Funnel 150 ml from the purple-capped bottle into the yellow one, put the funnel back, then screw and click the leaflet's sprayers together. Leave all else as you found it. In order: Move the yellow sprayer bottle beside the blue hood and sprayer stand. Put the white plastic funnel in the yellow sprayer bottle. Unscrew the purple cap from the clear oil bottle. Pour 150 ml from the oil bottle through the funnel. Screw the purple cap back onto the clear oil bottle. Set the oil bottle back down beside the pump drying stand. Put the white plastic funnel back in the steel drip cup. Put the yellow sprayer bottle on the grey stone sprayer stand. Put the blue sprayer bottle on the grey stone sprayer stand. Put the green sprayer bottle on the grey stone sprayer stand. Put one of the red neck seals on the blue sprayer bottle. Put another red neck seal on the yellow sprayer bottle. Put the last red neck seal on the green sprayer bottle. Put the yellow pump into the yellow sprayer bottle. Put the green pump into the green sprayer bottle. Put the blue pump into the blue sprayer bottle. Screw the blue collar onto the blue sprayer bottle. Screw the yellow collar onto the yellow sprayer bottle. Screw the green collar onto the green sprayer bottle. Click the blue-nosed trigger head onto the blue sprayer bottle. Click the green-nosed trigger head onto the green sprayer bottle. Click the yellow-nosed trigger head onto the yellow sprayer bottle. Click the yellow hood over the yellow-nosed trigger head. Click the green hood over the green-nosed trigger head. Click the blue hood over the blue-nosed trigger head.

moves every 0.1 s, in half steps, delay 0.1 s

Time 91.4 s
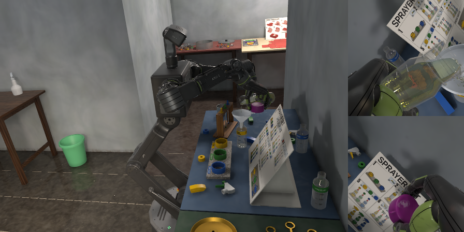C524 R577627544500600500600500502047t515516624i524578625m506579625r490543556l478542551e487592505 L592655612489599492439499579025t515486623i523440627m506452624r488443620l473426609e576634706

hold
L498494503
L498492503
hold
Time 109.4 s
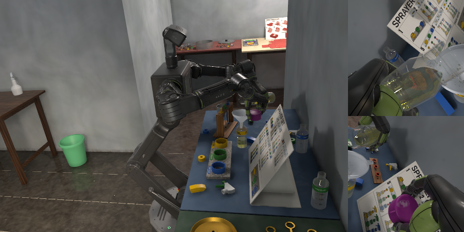C524 R575640549499599512581493558047t516516624i524578626m507578625r490543556l478542551e486601503 L592655612488599492440500580025t515486623i523440627m506452624r488443620l473426609e575635707

R490548522515450479500
R487552523519458469500
R486560524522464461500
R486566524521468456500
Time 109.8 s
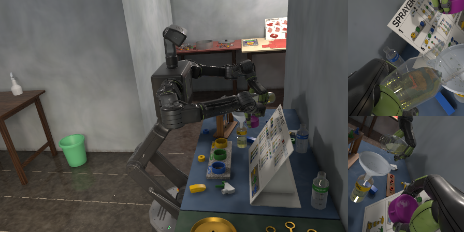C524 R574651555510596527554472579047t516516624i524578626m507578625r490543556l478542551e486608502 L592655612488599492440500580025t515486623i523440627m506452624r488443620l473426609e575635707

R486564524519474455500
R490550522513486463500
R492536519504496473500
R491528516499500480500
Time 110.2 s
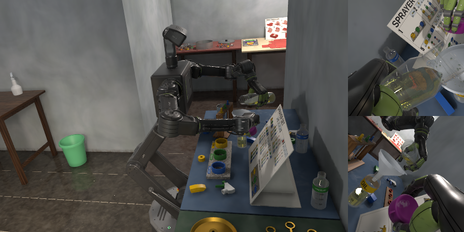C524 R572663560531586541531450581047t516516624i524578626m507578625r490543556l478542551e482616501 L592655612488599492440500580025t515486623i523440627m506452624r488443620l473426609e575635707

R490526515499502480500
R493526514499502480500
R494524513498502482500
R494522513499502484500
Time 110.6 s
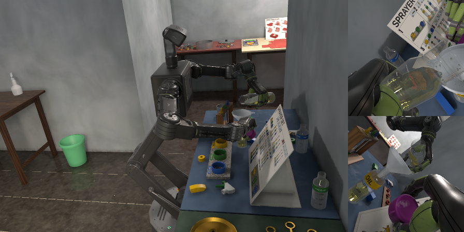C524 R571669563544580541524446581047t516516624i524578626m507578625r490543556l478542551e479618501 L592655612488599492440500580025t515486623i523440627m506452624r488443620l473426609e575635707

R492520512497504486500
R492520512497506486500
R494520513496506485500
R493520514496504485500
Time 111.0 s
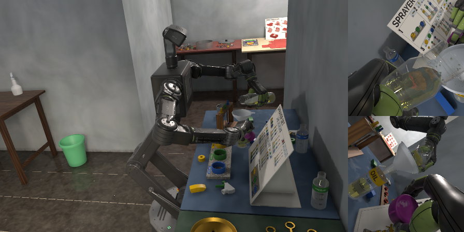C524 R571674565554575538521445581047t516516624i524578626m507578625r490543556l478542551e476624502 L592655612488599492440500580025t515486623i523440627m506452624r488443620l473426609e575635707

R494518513496504488500
R494520513497504486500
R494522513499506484500
R494518508498506489500
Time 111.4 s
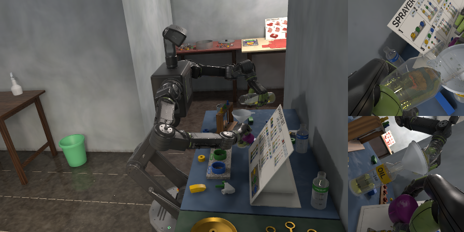C524 R570678567563570534518444581047t516516624i524578626m507578625r490543556l478542551e473630503 L592655612488599492440500580025t515486623i523440627m506452624r488443620l473426609e575635707

hold
hold
R498498503
hold
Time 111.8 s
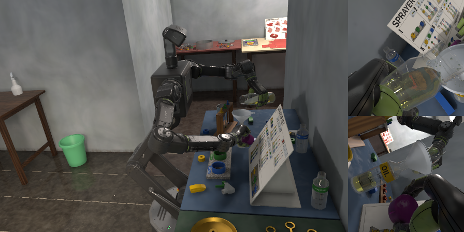C524 R570680567566568532518444581047t516516624i524578626m507578625r490543556l478542551e471634504 L592655612488599492440500580025t515486623i523440627m506452624r488443620l473426609e575635707

hold
hold
hold
hold
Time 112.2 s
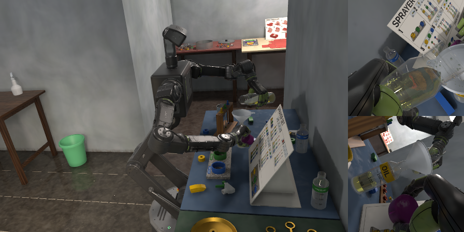C524 R570680567566568532518444581047t516516624i524578626m507578625r490543556l478542551e471634504 L592655612488599492440500580025t515486623i523440627m506452624r488443620l473426609e575635707

hold
hold
hold
hold
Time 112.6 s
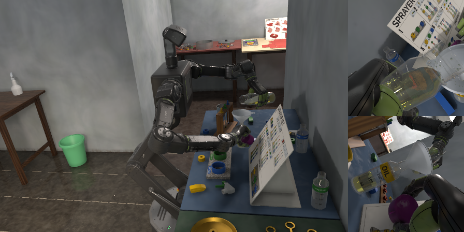C524 R570680567566568532518444581047t516516624i524578626m507578625r490543556l478542551e471634504 L592655612488599492440500580025t515486623i523440627m506452624r488443620l473426609e575635707

hold
hold
hold
hold
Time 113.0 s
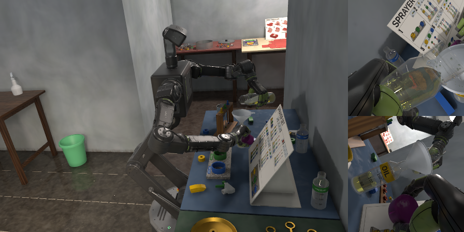C524 R570680567566568532518444581047t516516624i524578626m507578625r490543556l478542551e471634504 L592655612488599492440500580025t515486623i523440627m506452624r488443620l473426609e575635707

hold
hold
L499496502502500497500
L499494502
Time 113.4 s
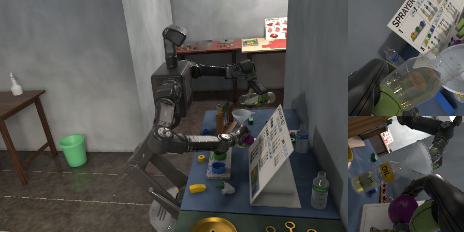C524 R570680567566568532518444581047t516516624i524578626m507578625r490543556l478542551e471634504 L592655612488599492440500580025t515486623i523440627m506452624r488443620l473426609e575635707

L499492502503500495500
L499492502
L498492503503500495500
L498492503
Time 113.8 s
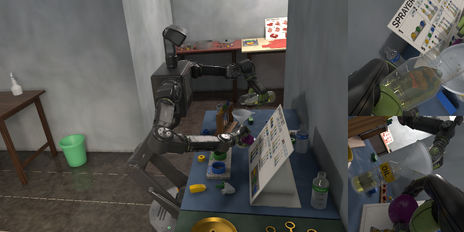C524 R570680567566568532518444581047t516516624i524578626m507578625r490543556l478542551e471634504 L593655612491599493440500580025t515486623i523440627m506452624r488443620l473426609e576634706

L498492503503500495500
L499492502
hold
L498496503501500498500
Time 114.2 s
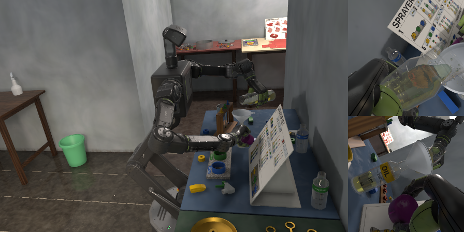C524 R570680567566568532518444581047t516516624i524578626m507578625r490543556l478542551e471634504 L593654612493600495440500580025t515486623i523440627m506452624r488443620l473426609e576633705

L498496503
hold
hold
hold
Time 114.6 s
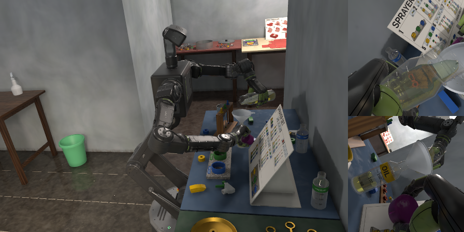C524 R570680567566568532518444581047t516516624i524578626m507578625r490543556l478542551e471634504 L593654612493600496440500580025t515486623i523440627m506452624r488443620l473426609e576633705

hold
hold
hold
L498494503501500498500
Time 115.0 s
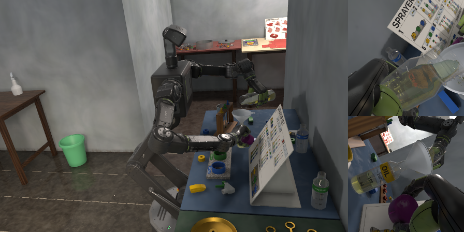C524 R570680567566568532518444581047t516516624i524578626m507578625r490543556l478542551e471634504 L593654612493600496440500580025t515486623i523440627m506452624r488443620l473426609e576633705

hold
hold
hold
L499496502
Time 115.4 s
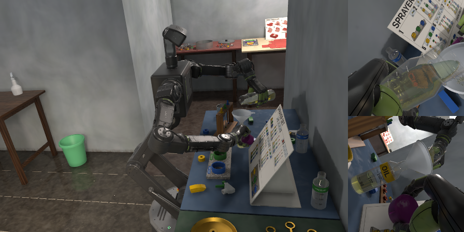C524 R570680567566568532518444581047t516516624i524578626m507578625r490543556l478542551e471634504 L593654612494600496440499580025t515486623i523440627m506452624r488443620l473426609e576633705

hold
hold
hold
hold
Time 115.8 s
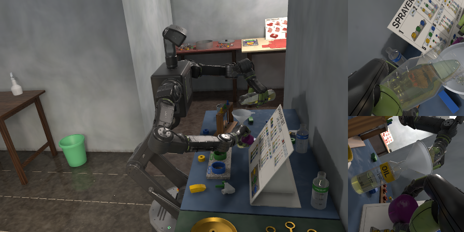C524 R570680567566568532518444581047t516516624i524578626m507578625r490543556l478542551e471634504 L593654612494600496440499580025t515486623i523440627m506452624r488443620l473426609e576633705

hold
L498494503501500498500
hold
hold
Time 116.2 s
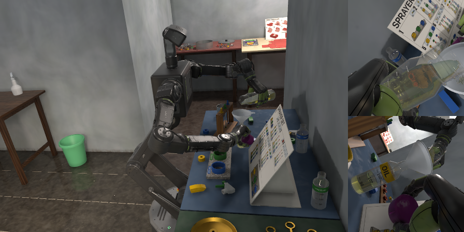C524 R570680567566568532518444581047t516516624i524578626m507578625r490543556l478542551e471634504 L593654612494600496440499580025t515486623i523440627m506452624r488443620l473426609e576632705

hold
hold
hold
hold
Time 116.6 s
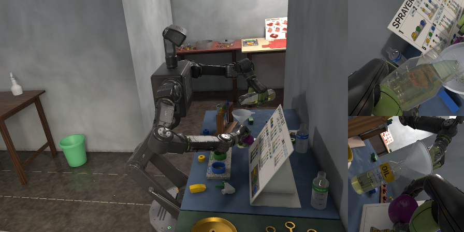C524 R570680567566568532518444581047t516516624i524578626m507578625r490543556l478542551e471634504 L593654612494600496440499580025t515486623i523440627m506452624r488443620l473426609e576632705

hold
hold
hold
Rt503541486i497478495 L499496502499500497500
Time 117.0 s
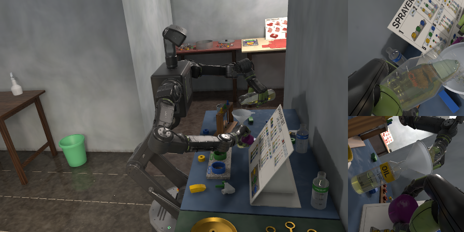C524 R570680567566568532518444581047t516516624i524578626m507578625r490543556l478542551e471634504 L593654612494600496440499580025t515486623i523440627m506452624r488443620l473426609e576632705

hold
L498496503501500498500
hold
hold
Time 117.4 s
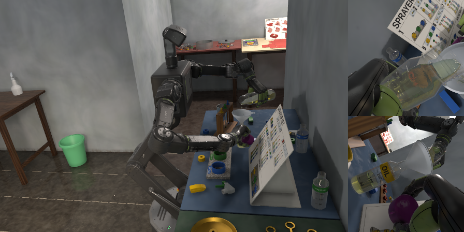C524 R570680567566568532518444581047t515516624i523578626m507578625r490543556l478542551e471634504 L593654612495600496440500580025t515486623i523440627m506452624r488443620l473426609e576632705

hold
L499494502
hold
L499496502501500498500
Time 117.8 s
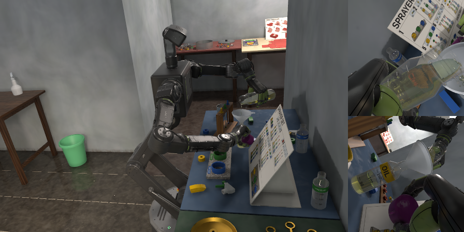C524 R570680567566568532518444581047t515516624i523578626m507578625r490543556l478542551e471634504 L593653612495600496440500580025t515486623i523440627m506452624r488443620l473426609e576632705

L498496503
hold
hold
hold
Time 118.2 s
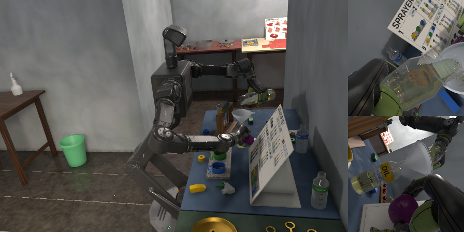C524 R570680567566568532518444581047t515516624i523578626m507578625r490543556l478542551e471634504 L593653612495600497440500580025t515486623i523440627m506452624r488443620l473426609e576632705

hold
hold
hold
L499494502501500498500
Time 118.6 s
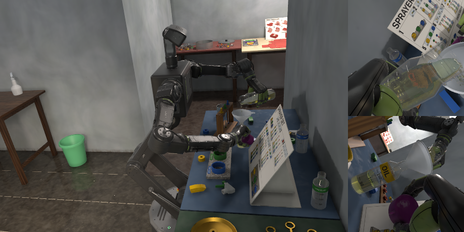C524 R570680567566568532518444581047t515516624i523578626m507578625r490543556l478542551e471634504 L593653612495600497440500580025t515486623i523440627m506452624r488443620l473426609e576632705

hold
hold
hold
hold
